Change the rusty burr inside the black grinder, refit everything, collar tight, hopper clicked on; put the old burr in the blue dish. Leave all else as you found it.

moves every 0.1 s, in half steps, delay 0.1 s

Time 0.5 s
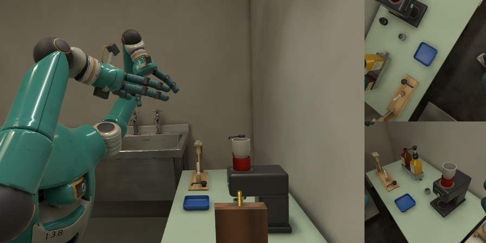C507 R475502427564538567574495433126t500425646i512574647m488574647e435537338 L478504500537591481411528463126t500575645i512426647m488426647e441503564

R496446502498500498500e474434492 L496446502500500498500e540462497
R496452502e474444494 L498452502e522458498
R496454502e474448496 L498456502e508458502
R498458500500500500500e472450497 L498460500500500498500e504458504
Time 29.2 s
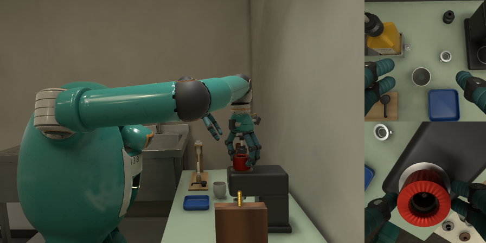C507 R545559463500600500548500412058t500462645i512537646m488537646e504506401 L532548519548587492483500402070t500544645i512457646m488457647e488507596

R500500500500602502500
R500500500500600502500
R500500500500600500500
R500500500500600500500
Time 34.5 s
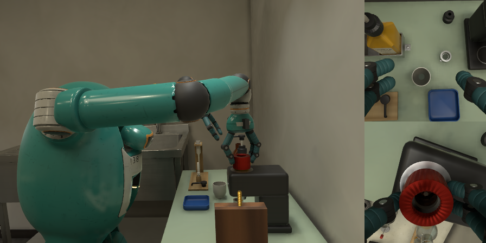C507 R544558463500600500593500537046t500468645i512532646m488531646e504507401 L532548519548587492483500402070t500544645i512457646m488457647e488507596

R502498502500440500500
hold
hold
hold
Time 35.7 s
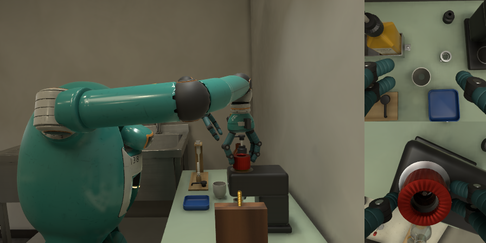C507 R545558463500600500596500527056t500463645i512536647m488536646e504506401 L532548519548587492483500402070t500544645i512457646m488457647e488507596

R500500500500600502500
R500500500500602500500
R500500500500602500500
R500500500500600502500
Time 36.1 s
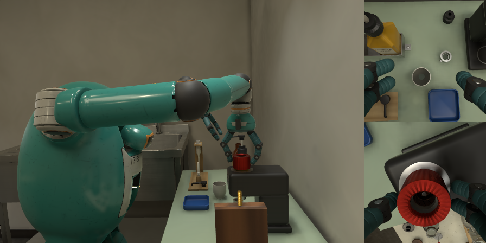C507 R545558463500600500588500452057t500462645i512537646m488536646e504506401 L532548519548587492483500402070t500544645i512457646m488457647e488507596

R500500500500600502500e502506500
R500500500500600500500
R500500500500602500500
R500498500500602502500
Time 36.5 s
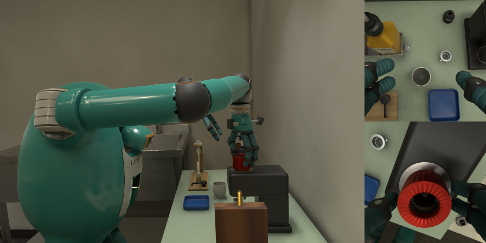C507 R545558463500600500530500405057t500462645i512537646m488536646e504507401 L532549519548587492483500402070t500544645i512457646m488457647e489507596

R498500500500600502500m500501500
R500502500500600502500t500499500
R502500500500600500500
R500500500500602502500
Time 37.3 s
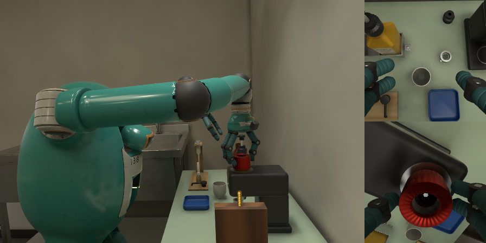C507 R545558463500600500405500468058t500462645i512537646m488537646e504506401 L532548519548587492483500402070t500544645i512457646m488457647e488507596

R500500500498602500500
R500500500500602500500
R500498500500600502500
R500500500500600502500
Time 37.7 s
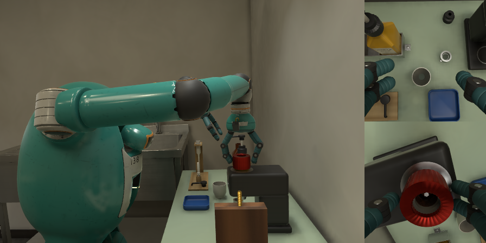C507 R545558463500600500410500543058t500462645i512537646m488537646e504506401 L532548519548587492483500402070t500544645i512457646m488457647e488507596

R500500500500600500500e500506500
R500500500500600500500
R498500500500602502500
R500500500500594502500
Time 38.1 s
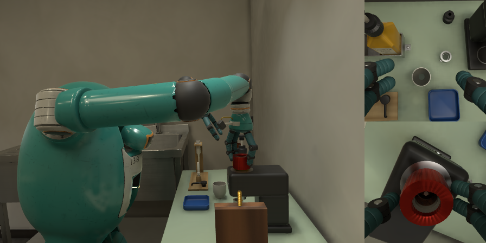C507 R545558463500600500466500594058t500462645i512537646m488537646e504506401 L532548519548587492483500402070t500544645i512457646m488457647e488507596

R500500500500558500500
R500500500500520500500
hold
hold
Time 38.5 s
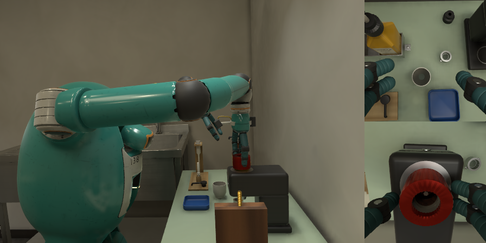C507 R545558463500600500501500600058t500462645i512537646m488537646e504506401 L532548519548587492483500402070t500544645i512457646m488457647e488507596

R500500500500496500500t500504500i500496500m500496500
R500500500500492500500t500512500i500488500m500488500
R500500500500484500500t500512500
R500500500500476500500t500508498i500494499m500494499
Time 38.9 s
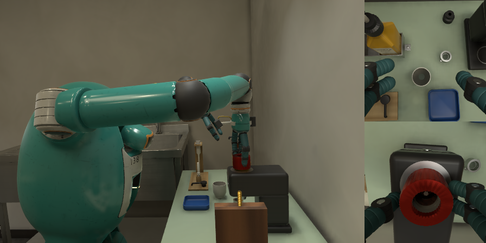C507 R545558463500600500496500600050t500466646i512533647m488533647e504506401 L532548519548587492483500402070t500544645i512457646m488457647e488507596

R500500500500458500500t500521493i500484496m500485496
R500500500500438500500t500534486i500474491m500475492
R500500500500418498500m500474492
R500500500500404498500t500535486i500471491m500471491
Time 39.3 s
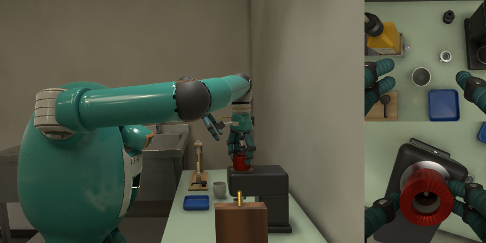C507 R545558463500600500459500591047t500468645i512532646m488532646e504506401 L532548519548587492483500402070t500544645i512457646m488457647e488507596

R500498500500398498500
R498498500500396500500
R498498500500396498500m500472491
R500498498500394498500
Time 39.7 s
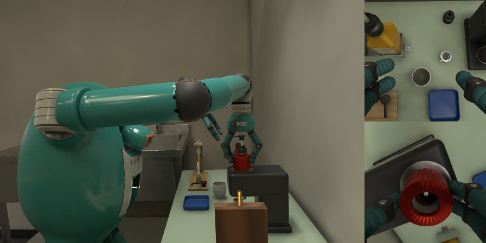C507 R545558463500600500407500536047t500468645i512532646m488532646e504506401 L532548519548587492483500402070t500544645i512457646m488457647e488507596

R500498498500394498500
R500500498500396498500
R500500498500398498500
R500498498500396498500
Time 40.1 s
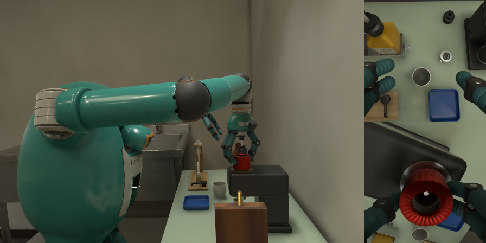C507 R545558464499600500409500458047t500468645i512532646m488532646e504506401 L532548519548587492483500402070t500544645i512457646m488457647e488507596

R500498496500396498500
R500498496500396496500
R502498496502394496500
R502498496502396498500
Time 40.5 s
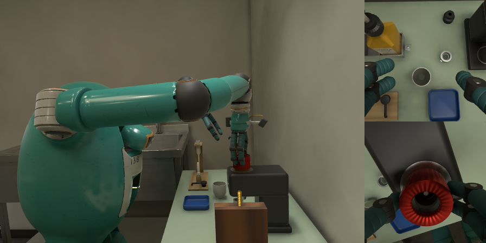C507 R544558464500600499466499406047t500468645i512532646m488531646e504506401 L532548519548587492483500402070t500544645i512457646m488457647e488507596

R502498496502396498500
R502498498502396498500
R504498498502396498500
R504498498502396498500
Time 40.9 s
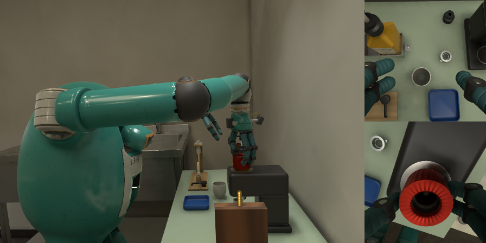C507 R544558463500600500544500410047t500468645i512531646m488531646e504506401 L532548519548587492483500402070t500544645i512457646m488457647e488507596

R504498498502396500500
R504498498500396500500
R504496498500396498500
R504496500502396500500
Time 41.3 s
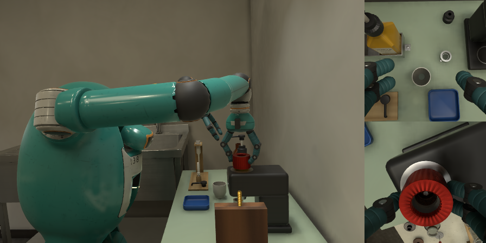C507 R544558463500600499595500469047t500468645i512531646m488531646e504507401 L532548519548587492483500402070t500544645i512457646m488457647e488507596

R504494500502396500500
R504494500502396498500
R502494500500396498500
R502496500500404500500
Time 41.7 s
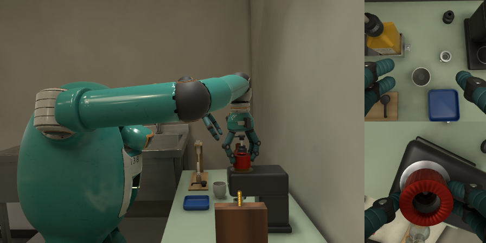C507 R544557463500600500589500546047t500468645i512532646m488531646e504506401 L532548519548587492483500402070t500544645i512457646m488457647e488507596

R502498500500440500500
R500500500500480500500
hold
hold
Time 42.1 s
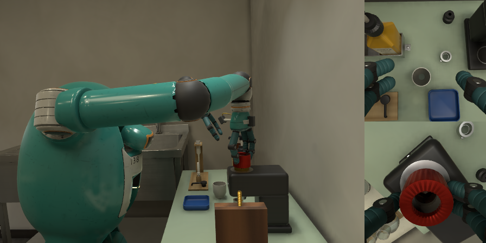C507 R545557463500600500566500575047t500468645i512532646m488531646e504506401 L532548519548587492483500402070t500544645i512457646m488457647e488507596

R500480500
R500462500
R496456496500502500500
R491460491500506500500
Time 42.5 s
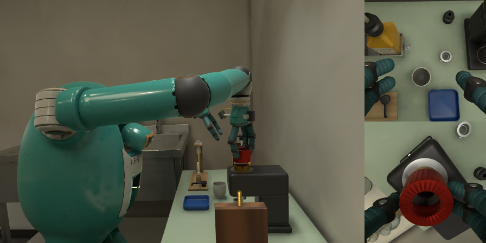C507 R544552463500600500566500575047t500468645i512532646m488531646e504504401 L532548519548587492483500402070t500544645i512457646m488457647e488507596

R480474478500514500500
R467490465500522500500
R457502454500528500500
R453506448500534502500
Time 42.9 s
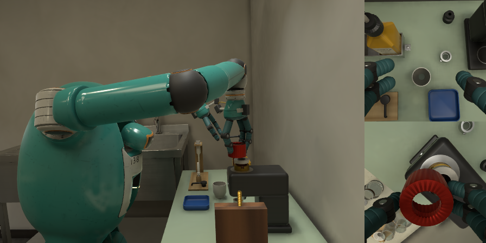C507 R539547457500600500576500566047t500468645i512532646m488531646e502501395 L532548519548587492483500402070t500544645i512457646m488457647e488507596

R453514450500536502500
R455524454500536502500
R460538460498534502500
R467552465498534502500
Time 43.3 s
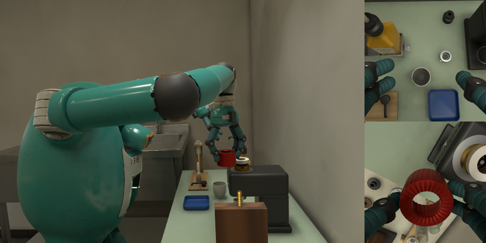C507 R529552446500600500590500543047t500468645i512532646m488531646e497503381 L532548519548587492483500402070t500544645i512457646m488457647e488507596

R471570469500534500500
R475584472500532500500
R478594478500528502500
R482598484500522500500
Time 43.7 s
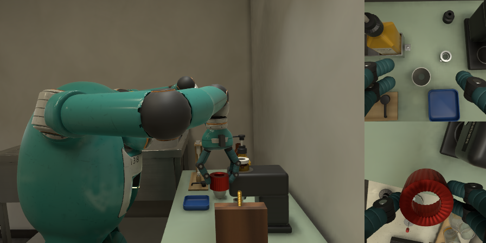C507 R522568440500600500598500519047t500468645i512532646m488531646e492511372 L532548519548587492483500402070t500544645i512457646m488457647e488507596

R489600487500516500500
R491600491500510500500
R493596495500506500500
R498590496500504500500
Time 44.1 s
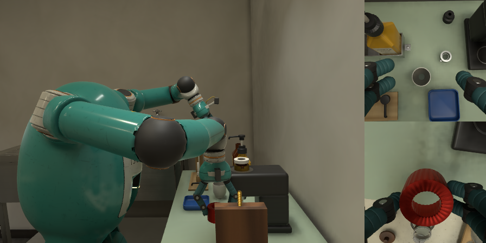C507 R519591437499600500600501508047t500468645i512532646m488531646e489523370 L532548519548587492483500402070t500544645i512457646m488457647e488507596

R500574496
R500552498
R500526500
hold
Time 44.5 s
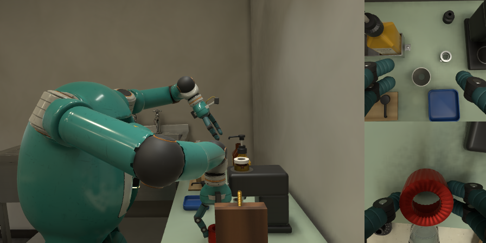C507 R519605437499600500600501507047t500468645i512532646m488531646e488532371 L532548519548587492483500402070t500544645i512457646m488457647e488507596

hold
R498500500
R500502500
R500504500
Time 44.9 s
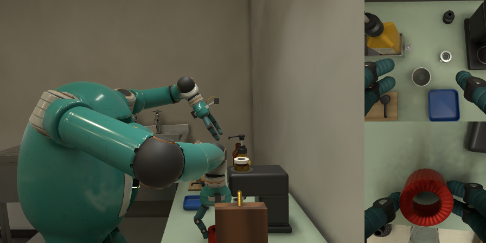C507 R519605437500600500600500507047t500468645i512532646m488531646e488532371 L532548519548587492483500402070t500544645i512457646m488457647e488507596

R500508500
R500510500
R500508500
R500508500
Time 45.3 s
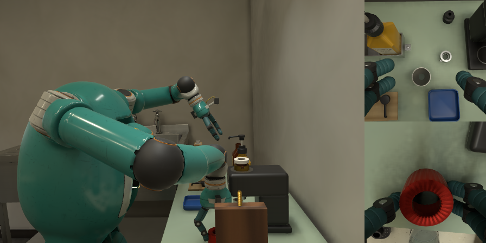C507 R519607437500600500600500507047t500468645i512532646m488531646e488533371 L532548519548587492483500402070t500544645i512457646m488457647e488507596

R500500500
hold
hold
hold
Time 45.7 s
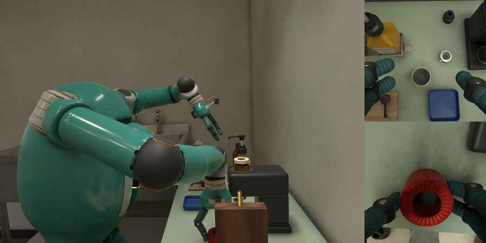C507 R519607437500600500600500507047t500468645i512532646m488531646e488533371 L532548519548587492483500402070t500544645i512457646m488457647e488507596

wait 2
Rt500529490i500477493m500477494
Rt500511497i500491498m500491498
Rt500499500i500501500m500501500
Rt500498500i500502500m500502500
Rt500497500i500503500m500503500
Rt500497500i500504500m500504500
Rt500496500i500504500m500504500
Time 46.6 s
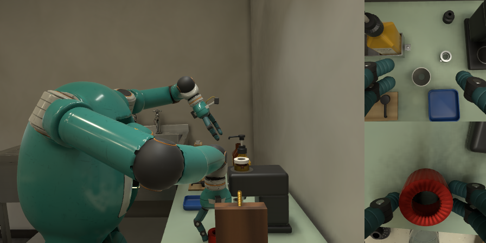C507 R519607437500600500600500507053t500464645i512535646m488534646e488533371 L532548519548587492483500402070t500544645i512457646m488457647e488507596

hold
R500498500
R500478500
R500452500
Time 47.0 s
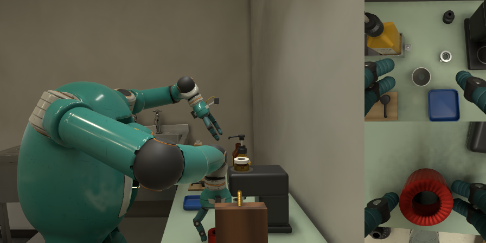C507 R519607437499600500600501507060t500461645i512538646m488537646e488533371 L532548519548587492483500402070t500544645i512457646m488457647e488507596

R500428500
R502410502
R505402506
R507400507
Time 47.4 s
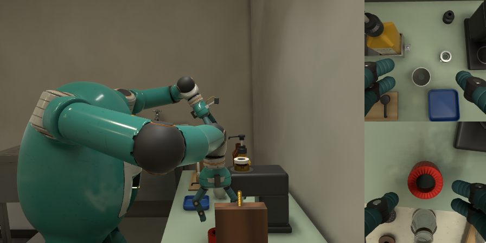C507 R520589437500600500600500507060t500461645i512538646m488538646e489525369 L532548519548587492483500402070t500544645i512457646m488457647e488507596

R511400511
R516402517
R520404522500502500500
R525406526
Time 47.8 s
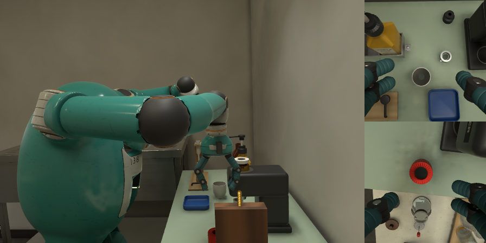C507 R523567440500600500600500507060t500461645i512538646m488538646e491514371 L532548519548587492483500402070t500544645i512457646m488457647e488507596

R531414533
R538420541
R547438552
R558460561
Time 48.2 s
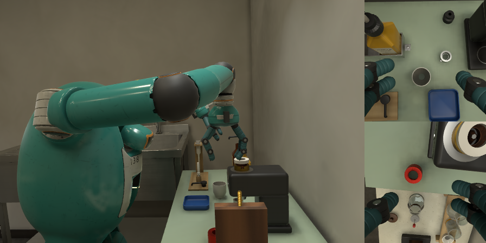C507 R530549448500600500600500506060t500461645i512538646m488538646e497504380 L532548519548587492483500401070t500544645i512457646m488457647e488507596

R560482563
R556496559
R538512541500502498500
R522520522
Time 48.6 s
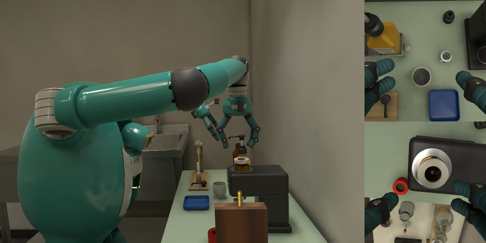C507 R543545461499600500600501506060t500461645i512538646m488538646e503500398 L532548519548587492483500401070t500544645i512457646m488457647e489507596

R511516509
hold
hold
R498522500
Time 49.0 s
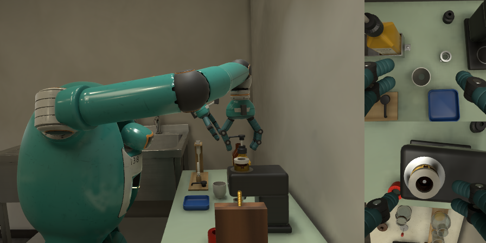C507 R545548463500600500600500505060t500461645i512538646m488538646e504501402 L532548519548587492483500402070t500544645i512457646m488457647e488507596

R498542500502498500500
R500546500
R502538500500500500500
R500524500
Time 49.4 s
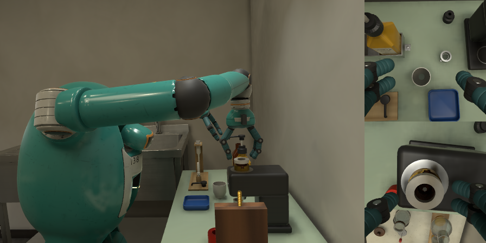C507 R545556463500600500600500506060t500461645i512538646m488538646e504505401 L532548519548587492483500402070t500544645i512457646m488457647e488507596

hold
hold
hold
Rt500508500i500492500m500492500 Lt500494500i500505500m500505500
Rt500512500i500488500m500488500
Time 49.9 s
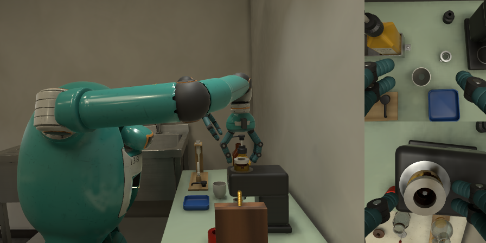C507 R544558463500600500600500506060t500461645i512538646m488537646e504507401 L532548519548587492483500402069t500544645i512458646m488457647e488507596

Rt500512500i500488500m500488500 Li500505500m500505500
Rt500511500i500489500m500489500 Lt500495500i500505500m500505500
Rt500501500i500499500m500500499 Lt500495500i500505500m500505500
Rt500504498i500497498m500499499 Lt500498500i500502500m500502500
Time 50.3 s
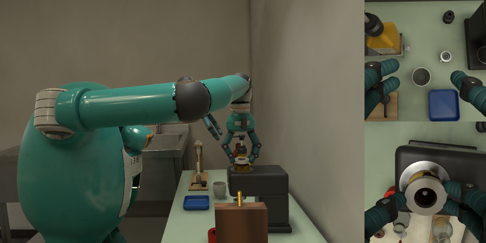C507 R545558463500600500600500506040t500471646i512528647m488527647e504507401 L532548519548587492483500402056t500537645i512464646m488464647e488507596

Rt500505498 Lt500495500i500504500m500504500
Rt500508498i500494498m500495499 Lt500499500i500501500m500501500
R500494500t500507499 L501500494502504502500t500495500i500504500m500504500
R500480498 L504498482504512504500t500501500i500501500m500501500
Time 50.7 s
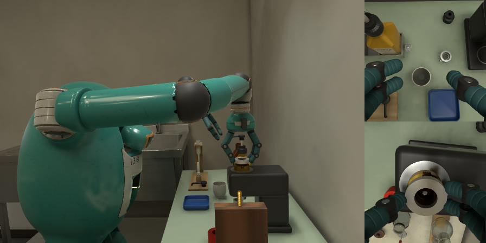C507 R544558463500600500600500506040t500471645i512529646m488527646e504507401 L532548519548588492482500402050t500533645i512467646m488467647e488507596

R497474488502500498500 L509498469505520506500
R491482473505502493500 L510498459507526509500i500499500m500499500
R485492449511504489500 L511498451509530511500
R477504426515506485500 L513498447511532509500
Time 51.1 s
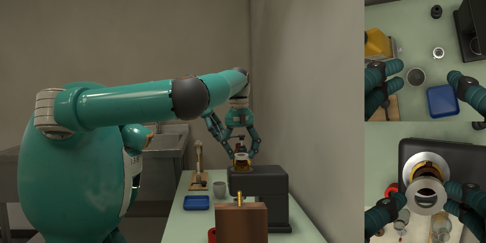C507 R543554459504600503600496505040t500471645i512529646m488527646e503505396 L534548511541590488466503406049t500534645i512468646m488467647e494508591

R474522414516506480500 L511498447511532509500
R474540416520506478500 L511498449511530511500
R477560428520508478500 L513498451509530511500
R480578442518508478500 L513498451509532509500
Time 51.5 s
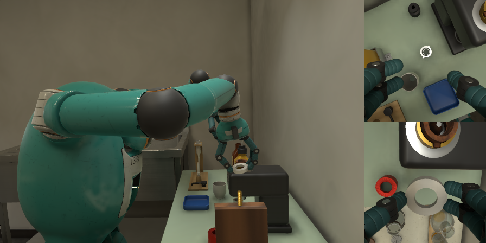C507 R538560441520597516598480498040t500471645i512529646m488527646e491510371 L536548499531594488444507417050t500534645i512467646m488467647e503508580

R484584453518506478500 L511498451509532509500
R486584459516504480500 L511498449511532509500
R489574465515504485500 L513498447511532511500
R492554475511504487500 L513498449509532511500
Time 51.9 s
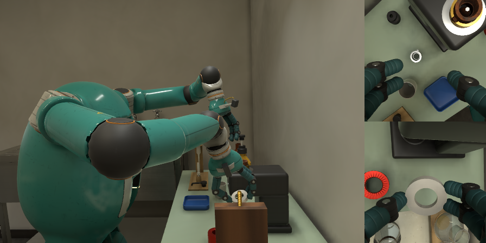C507 R535578432535590527594466490040t500471645i512528646m488527646e475521354 L539547488521597489425508435050t500534645i512467646m488467647e510508568

R495534484507504491500 L511500451509532509500
R497514492 L511498451509532509500
L513498449511532509500
L513500447511530509500
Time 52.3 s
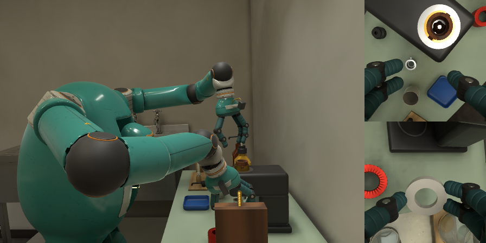C507 R534584429541586530591462487040t500471645i512528646m488527646e468526350 L541547477510599492411506456050t500534645i512467646m488467647e515506553

L511500449509530509500
L512498453509530509500
L508504461507524507500
L506514473505516506500
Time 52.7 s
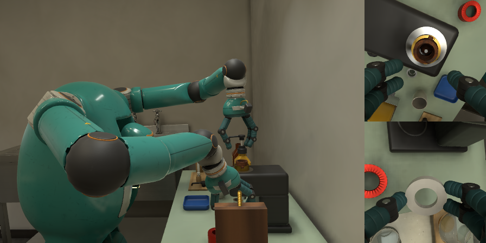C507 R534584429540586530591462487040t500471645i512528646m488527646e468526350 L544547466502600498403501477050t500534645i512467646m488467647e517504537

L503514486502508502500
L502506496
R500500502
L500500500500500500500
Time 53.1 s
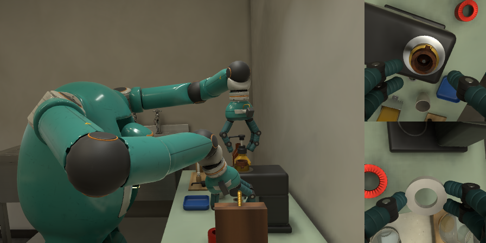C507 R534584429540586530591462487040t500471645i512528646m488527646e468526350 L544549463500600500402500483050t500534645i512467646m488467647e517505532

hold
hold
L502522500
L504544502
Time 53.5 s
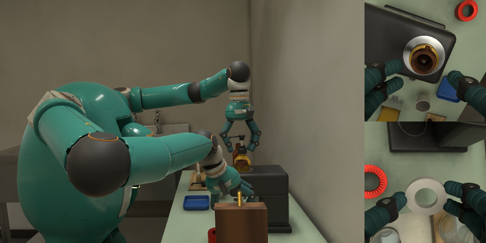C507 R534584429540586530591462487040t500471645i512528646m488527646e468526350 L544550463500600500402500483050t500534645i512467646m488467647e517505531

L504552502500502500500
L502542502
L500526500
L500508500
